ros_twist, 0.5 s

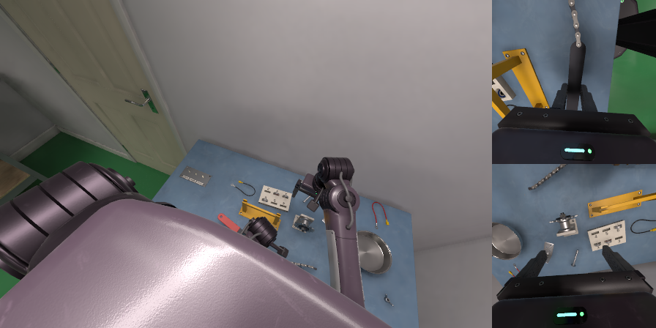R 443 -28 191, 0 0 -100, 0 100 0, 110. L 248 92 61, 1 13 -99, -100 8 0, 24. Base. Camera 115 38 794, 48 29 -83, 52 -85 0

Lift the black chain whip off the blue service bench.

right_twist: {linear: {x: -0.001, y: -0.002, z: 0.000}, angular: {x: 0.00, y: 0.00, z: 0.00}}
right_gripper: {position: 0.110}
left_twist: {linear: {x: 0.001, y: -0.042, z: -0.042}, angular: {x: -0.09, y: 0.01, z: 0.23}}
left_gripper: {position: 0.000}
cmd_vel: {linear: {x: 0.000, y: 0.000}, angular: {z: 0.000}}
